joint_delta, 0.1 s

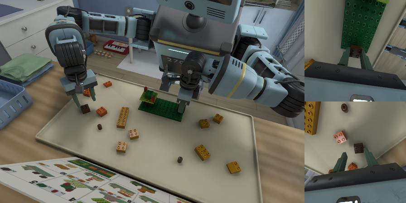R joints 146 56 -103 101 -79 92 -11, 533 -325 64, -1 0 -100, 82 -58 -1, 52. L joints 131 23 -84 118 98 -95 6, 403 46 49, -1 0 -100, -100 0 1, 31. Torso joints 241. Base. Camera 888 47 552, -67 -18 -72, -32 94 6

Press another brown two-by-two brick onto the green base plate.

R486507494490483485532500 L496500497504491505508470
